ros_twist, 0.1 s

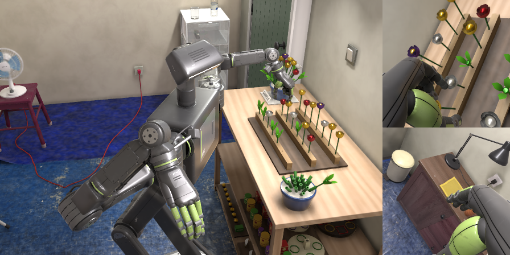R 198 -459 434, -1 -1 -100, 82 -57 0, 96, tips 15 -12 123, 21 106 124, 4 106 125, -13 107 122, -28 104 102. L 260 650 220, -13 1 -99, -99 9 13, 29, tips 15 -16 124, 15 -77 125, 7 -43 74, -10 -40 66, -21 -39 60. Base. Camera 478 -1122 1149, -31 79 -53, 93 36 -2

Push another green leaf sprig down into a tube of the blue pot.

right_twist: {linear: {x: 0.000, y: 0.000, z: 0.000}, angular: {x: 0.00, y: 0.00, z: 0.00}}
right_gripper: {position: 0.096}
right_thumb: {thumb_x: 0.000, thumb_y: 0.000, thumb_z: 0.000}
right_index: {index_x: 0.000, index_y: 0.000, index_z: 0.000}
right_middle: {middle_x: 0.000, middle_y: 0.000, middle_z: 0.000}
right_ring: {ring_x: 0.000, ring_y: 0.000, ring_z: 0.000}
right_little: {little_x: 0.000, little_y: 0.000, little_z: 0.000}
left_twist: {linear: {x: -0.194, y: 0.135, z: -0.027}, angular: {x: -0.05, y: -0.20, z: -0.24}}
left_gripper: {position: 0.030}
left_thumb: {thumb_x: 0.000, thumb_y: 0.000, thumb_z: 0.000}
left_index: {index_x: 0.000, index_y: 0.000, index_z: 0.000}
left_middle: {middle_x: 0.000, middle_y: 0.000, middle_z: 0.000}
left_ring: {ring_x: 0.000, ring_y: 0.000, ring_z: 0.000}
left_little: {little_x: 0.000, little_y: 0.000, little_z: 0.000}
cmd_vel: {linear: {x: 0.000, y: 0.000}, angular: {z: 0.00}}
